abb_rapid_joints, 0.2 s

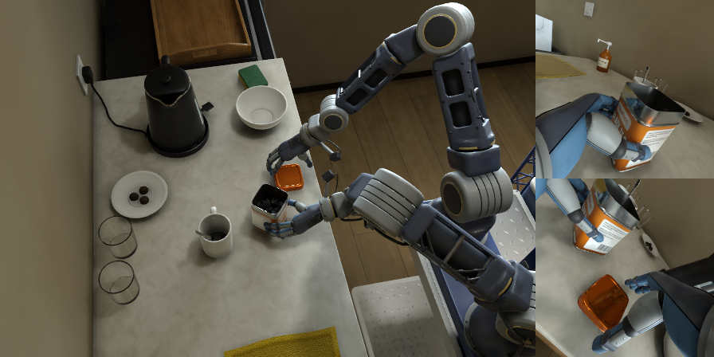R joints 84 41 45 127 -29 -2 -25, 558 -397 38, -1 0 -100, 100 2 -1, 81, tips 13 -14 101, 17 90 104, 3 94 103, -11 94 100. L joints -34 59 32 113 53 -88 52, 626 -257 54, 74 -58 -35, -61 -79 0, 68, tips 13 0 104, 18 -81 105, 3 -81 105, -10 -80 102. Torso joints 578. Camera 769 359 1178, -11 -54 -84, -98 18 1
T_ROB_R: MoveAbsJ [84.4,41.2,45.3,126.6,-28.9,-2.0,-25.1], vmax, fine, tool0;
T_ROB_R: g_MoveTo 80.6;
T_ROB_R: Set_thumb [12.6,-14.3,101.4];
T_ROB_R: Set_index [17.5,90.4,103.7];
T_ROB_R: Set_middle [3.5,93.7,103.0];
T_ROB_R: Set_ring [-10.6,94.1,100.0];
T_ROB_L: MoveAbsJ [-33.8,59.3,31.6,112.8,53.4,-88.4,51.5], vmax, fine, tool0;
T_ROB_L: g_MoveTo 68.1;
T_ROB_L: Set_thumb [12.9,-0.3,104.2];
T_ROB_L: Set_index [17.8,-80.7,105.2];
T_ROB_L: Set_middle [2.8,-81.2,105.0];
T_ROB_L: Set_ring [-10.4,-79.9,102.3];
Set_torso [578.1];

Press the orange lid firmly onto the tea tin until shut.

T_ROB_R: MoveAbsJ [82.0,40.4,43.2,127.3,-27.7,-3.8,-24.3], vmax, fine, tool0;
T_ROB_R: Set_thumb [13.2,-14.2,101.4];
T_ROB_R: Set_index [17.3,93.2,102.0];
T_ROB_R: Set_middle [3.6,93.4,103.4];
T_ROB_R: Set_ring [-10.5,94.5,100.0];
T_ROB_L: MoveAbsJ [-33.8,59.3,31.7,112.8,53.3,-88.4,51.6], vmax, fine, tool0;
T_ROB_L: g_MoveTo 53.1;
T_ROB_L: Set_thumb [12.9,-23.3,103.2];
T_ROB_L: Set_index [16.8,-68.4,106.2];
T_ROB_L: Set_middle [3.3,-75.0,105.0];
T_ROB_L: Set_ring [-10.2,-76.8,102.5];
